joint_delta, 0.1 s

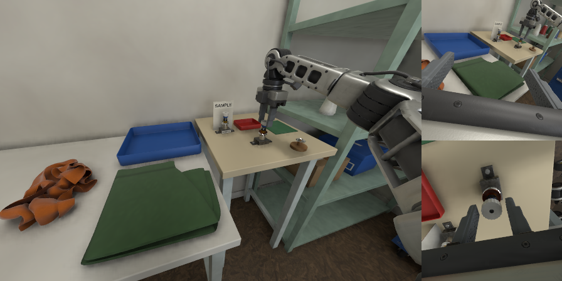R joints 111 48 -96 55 -84 105 102, 528 -417 95, 0 0 -100, -100 9 0, 42. L joints -16 44 65 143 -58 67 -17, 290 257 183, 64 -76 -7, -76 -65 2, 110. Torso joints 239. Base. Camera 125 -33 298, 81 -32 -49, -36 -93 0

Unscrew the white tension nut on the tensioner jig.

R500500500500499500805500 B500500500
